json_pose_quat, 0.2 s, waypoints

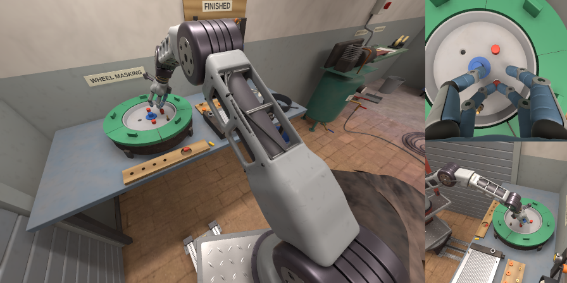R 1006 399 142, 16 40 -90, 92 -38 -1, 34, tips 18 -25 146, 18 25 147, -18 8 147, -18 -8 147. Base. Camera 303 181 551, 69 -8 -72, -11 -99 0
{"arm": {"position": [1.006, 0.399, 0.142], "rotation": [0.125, -0.813, -0.540, -0.179], "gripper": 0.034, "thumb": [0.018, -0.025, 0.146], "index": [0.018, 0.025, 0.147], "middle": [-0.018, 0.008, 0.147], "ring": [-0.018, -0.008, 0.147]}, "base": [0.000, 0.000, 0.000]}

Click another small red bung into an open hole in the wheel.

{"arm": {"position": [1.007, 0.399, 0.136], "thumb": [0.018, -0.025, 0.147], "index": [0.018, 0.026, 0.147]}, "base": [0.000, 0.000, -0.001]}
